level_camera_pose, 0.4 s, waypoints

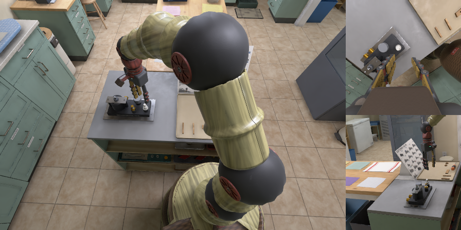R -150 651 496, 0 100 -1, 75 -1 -66, 51. Camera 861, 0 86 52, 100 0 0
R463663374500600499575499434051

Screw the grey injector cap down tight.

done
